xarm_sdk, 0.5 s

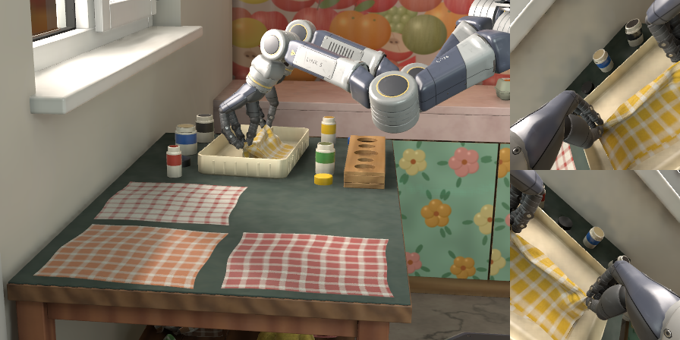R 638 -79 845, -10 0 -99, 99 3 -10, 0, tips 16 32 124, 21 44 124, 4 45 124, -13 47 122, -28 49 109. L 657 121 845, -10 2 -99, -97 21 10, 0, tips 16 -35 124, 22 -48 125, 4 -47 124, -12 -47 122, -28 -49 109. Base. Camera 395 1940 1278, 12 -96 -26, -99 -13 0
right.set_servo_cartesian([638.4, -78.9, 845.2, -174.1, 0.1, 91.9])
right.set_gripper_position(0)
right.move_thumb(15.7, 32.0, 123.9)
right.move_index(21.4, 44.1, 123.5)
right.move_middle(3.7, 44.5, 124.4)
right.move_ring(-12.5, 46.6, 121.9)
right.move_little(-28.0, 49.4, 108.7)
left.set_servo_cartesian([656.6, 121.4, 845.0, 174.0, 0.1, -102.4])
left.set_gripper_position(0)
left.move_thumb(15.7, -35.2, 123.5)
left.move_index(22.2, -47.9, 124.8)
left.move_middle(4.4, -46.6, 123.5)
left.move_ring(-12.5, -47.3, 121.6)
left.move_little(-27.7, -49.3, 109.4)
base.move(0.0, 0.0, 0.0)

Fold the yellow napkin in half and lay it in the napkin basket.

right.set_servo_cartesian([646.9, -79.8, 835.3, -172.4, -0.2, 91.9])
right.move_thumb(16.2, 43.7, 120.5)
right.move_index(20.2, 38.8, 121.5)
right.move_middle(4.1, 42.4, 123.3)
right.move_ring(-12.5, 46.5, 121.9)
right.move_little(-27.7, 50.2, 108.7)
left.set_servo_cartesian([665.0, 119.8, 835.6, 172.4, -0.1, -102.5])
left.move_thumb(16.5, -46.9, 119.8)
left.move_index(20.3, -39.5, 121.0)
left.move_middle(4.4, -46.0, 123.3)
left.move_ring(-12.5, -47.2, 121.6)
left.move_little(-27.5, -50.1, 109.3)
base.move(0.0, 0.1, 0.0)
